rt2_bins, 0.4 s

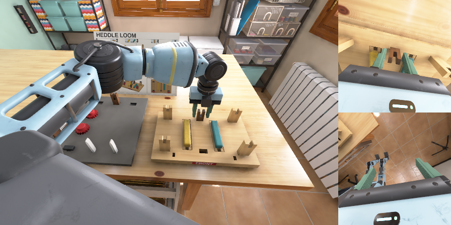R 326 -378 270, 0 0 -100, 0 -100 0, 110. L 570 79 57, -1 0 -100, 35 -94 0, 44. Base. Head 24 45. Camera 145 33 473, 65 29 -71, 40 -91 0

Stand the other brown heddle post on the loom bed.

0 128 128 128 128 128 128 0 128 128 139 128 128 128 147 128 128 128 128 128
